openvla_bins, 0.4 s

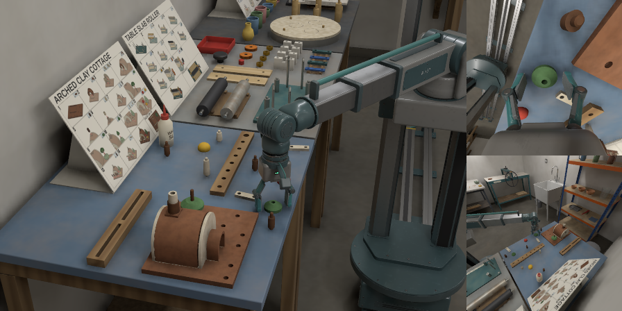R 103 124 1605, 0 86 51, -97 13 -21, 67. Base. Camera 942, 0 -86 -51

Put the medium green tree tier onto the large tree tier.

128 128 128 128 128 128 57 128 128 128
